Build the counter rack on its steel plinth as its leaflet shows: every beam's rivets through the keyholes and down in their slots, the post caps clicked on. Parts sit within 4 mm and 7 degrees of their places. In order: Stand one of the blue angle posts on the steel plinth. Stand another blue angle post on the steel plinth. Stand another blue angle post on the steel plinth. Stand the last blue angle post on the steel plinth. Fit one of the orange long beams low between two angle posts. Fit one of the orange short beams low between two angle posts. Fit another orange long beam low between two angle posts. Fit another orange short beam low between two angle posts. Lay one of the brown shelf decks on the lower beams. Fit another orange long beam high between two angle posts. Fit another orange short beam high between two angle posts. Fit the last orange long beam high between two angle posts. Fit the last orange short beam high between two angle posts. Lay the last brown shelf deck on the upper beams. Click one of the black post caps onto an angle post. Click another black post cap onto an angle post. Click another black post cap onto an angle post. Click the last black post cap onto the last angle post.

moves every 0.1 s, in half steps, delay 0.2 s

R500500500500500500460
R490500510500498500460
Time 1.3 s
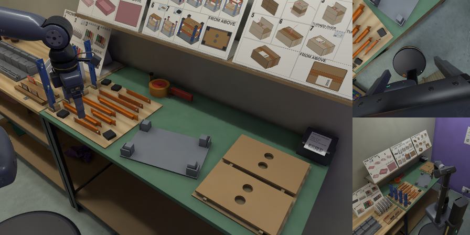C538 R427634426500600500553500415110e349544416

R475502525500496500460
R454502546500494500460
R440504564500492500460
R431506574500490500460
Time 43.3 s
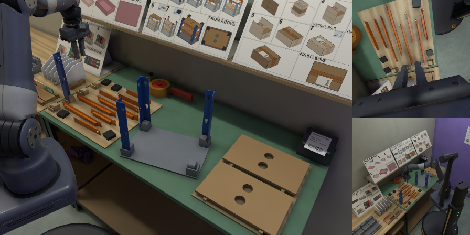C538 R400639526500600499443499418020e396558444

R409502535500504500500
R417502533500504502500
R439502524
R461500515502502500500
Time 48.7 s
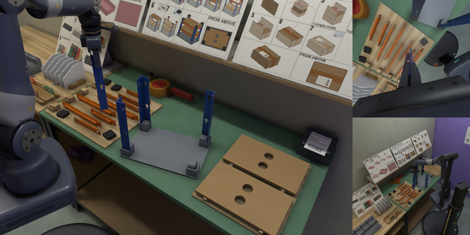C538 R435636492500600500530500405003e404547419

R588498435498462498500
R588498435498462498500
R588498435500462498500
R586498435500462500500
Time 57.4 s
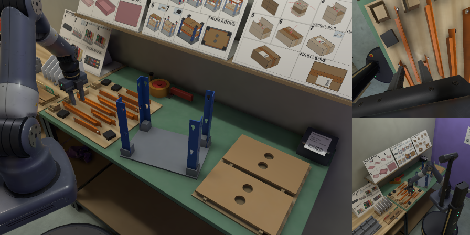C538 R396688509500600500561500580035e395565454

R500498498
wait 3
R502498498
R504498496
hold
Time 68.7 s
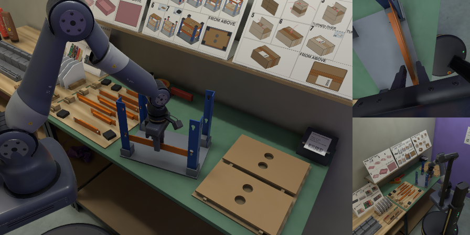C538 R489686436500600500464500407026e442560416

R496422506
R492406514
R481402527
R473406541
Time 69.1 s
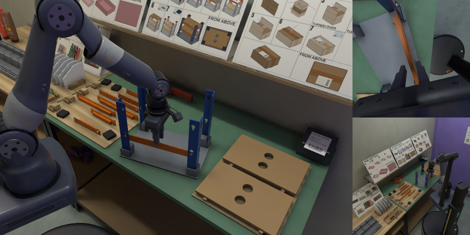C538 R489673438501600500464500407026e432554413

R470410551
R466414555
R458422557500502502500
R454434554
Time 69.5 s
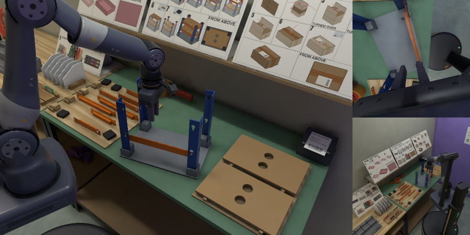C538 R484652447501600500464500407026e419549411

R454454544502502500500
R457478535502504500500
R463494525
R465504521500502502500
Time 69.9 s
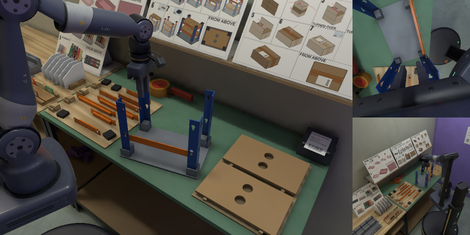C538 R474640458501600500462500407026e412547411

R451520526500504502500
R433538534500506500500
R423552535500508500500
R423562535502508500500
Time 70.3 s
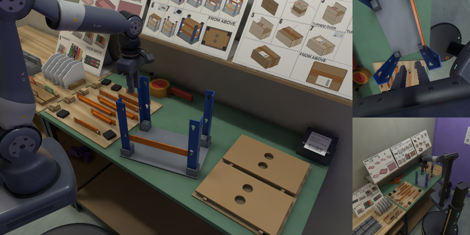C538 R464643464500600500460500408026e409546412

R425568533502508502500
R429570530500508502500
R429572530500508500500
R427574529502506500500
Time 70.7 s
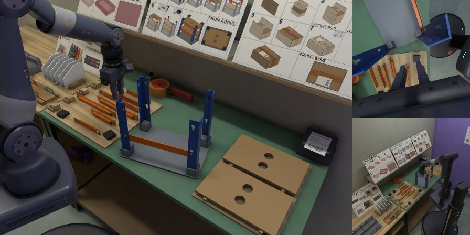C538 R447657472500600500454500411026e408548418

R429572528502506500500
R429574528502508502500
R429574530500508502500
R431572530500506500500
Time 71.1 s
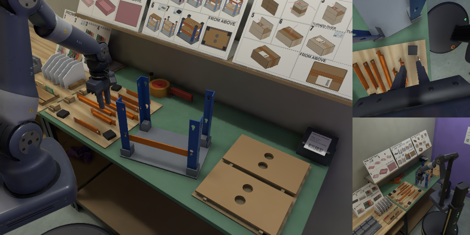C538 R431673479501600499449500414026e408551430

R435568526502506500500
R441560522502506502500
R457544517502504502500
R472528511502504500500
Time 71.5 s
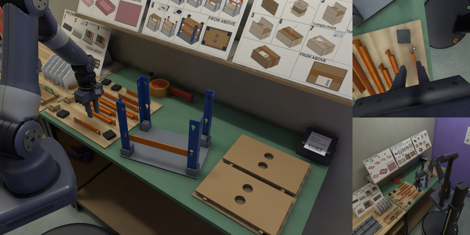C538 R417689485500600499445500417026e405558444

R486514504
R496502500
hold
hold
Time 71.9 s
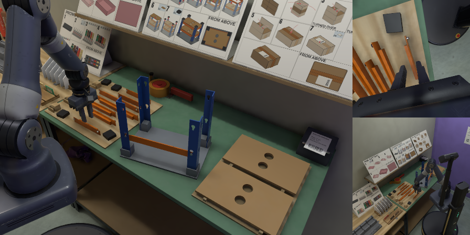C538 R411694487500600500443500418026e404561448

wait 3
R502500498
hold
R502498498
hold
hold
R500514498
R500532496
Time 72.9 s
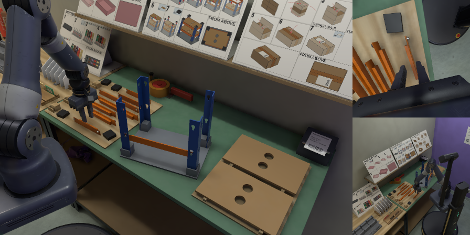C538 R412694487500600500443500418026e404561448

R500544498
R500546498
R500536498
R500524498
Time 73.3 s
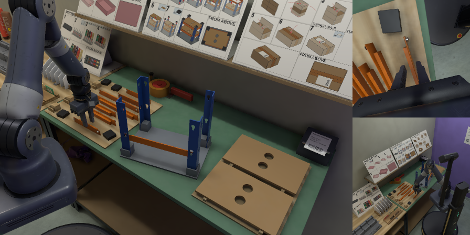C538 R412703487500600500443500418026e405566455

R500512498
hold
hold
R500498498500498500474
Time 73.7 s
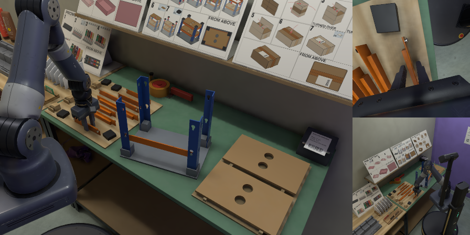C538 R412706487500600500443500418026e406568457

hold
hold
hold
hold
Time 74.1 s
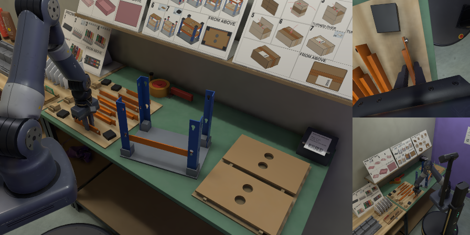C538 R412706487500600500444500417012e406568457

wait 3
R500474498
R502448498500502500500
R510422494500510500500
R520406489500516500500
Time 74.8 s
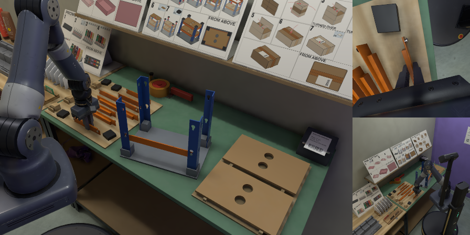C538 R412703487500600500444500417012e405565453

R533410485500524502500
R541420481500532502500
R545426482498536500500
R547426480498538498500
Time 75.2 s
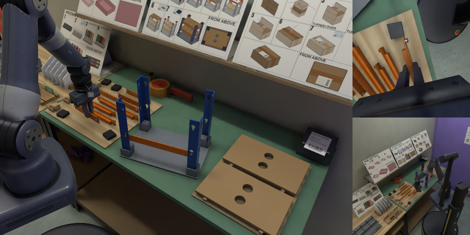C538 R417684485499600500432500427012e405554437

R547426480500538500500
R545426480500536500500
R545428480498536500500
R547428480498538500500
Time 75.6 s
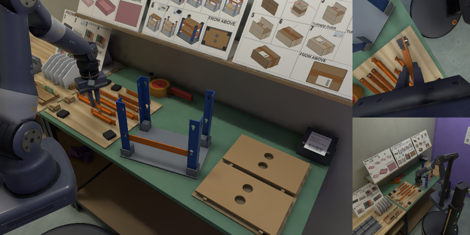C538 R427668481499600500414499449012e405549423

R549428480500538500500
R551430478500536498500
R553436478500536498500
R553444476498538500500
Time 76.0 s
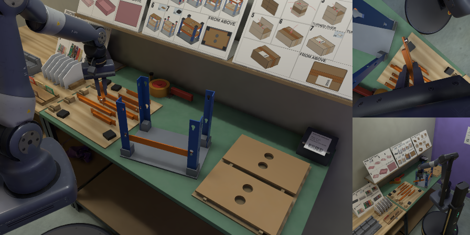C538 R437652477499600500403499476012e404546414

R557454476498536500500
R559464476500534500500
R551476480500528500500
R541486483500522500500
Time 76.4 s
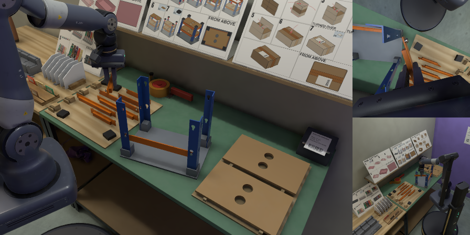C538 R449641472499600500400499503012e405545410

R533494485500516500500
R530498487500514498500
R541502481500518498500
R551502478500524500500
